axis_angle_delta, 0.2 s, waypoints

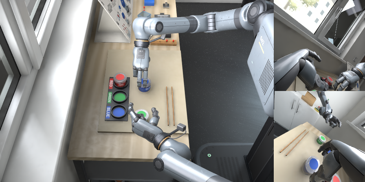R 527 -182 842, 1 2 -100, 14 99 2, 74, tips 17 1 124, 28 92 125, 6 92 124, -13 40 66. L 540 54 920, 6 -98 -20, -97 -2 -22, 47, tips 16 -3 123, 27 -89 125, 6 -44 75, -13 -40 67. Camera 565 736 1818, -1 -65 -76, -100 1 0

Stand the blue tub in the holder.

right position: -0.4 0.1 -1.1; rotation: -0.12 0.22 0.97 2.1; gripper: 7.5; thumb: 0.0 0.0 0.0; index: 0.0 -0.1 0.0; middle: 0.0 0.0 0.0; ring: 0.0 0.0 0.0
left position: 0.1 0.0 0.0; rotation: -0.17 0.81 0.56 0.8; thumb: 0.0 0.0 0.0; index: 0.0 -0.1 0.0; middle: 0.0 0.0 0.0; ring: 0.0 0.0 0.0
